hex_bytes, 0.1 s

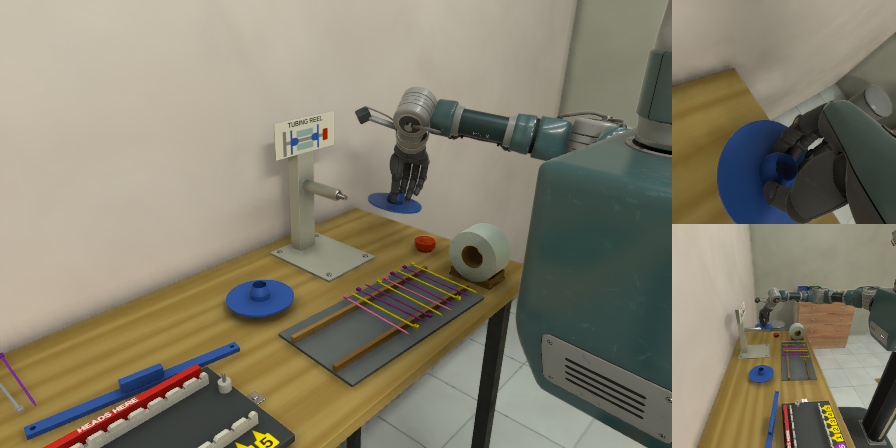R 130 405 1084, -15 99 -7, 24 10 97, 28, tips 15 26 124, 22 69 125, 4 70 126, -12 62 122, -28 64 109. Base. Camera 511, 0 40 92, 100 0 0

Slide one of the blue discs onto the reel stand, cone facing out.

7AC7BB7B185588088BDB4800800800800800800800800800800800800800800800800800800
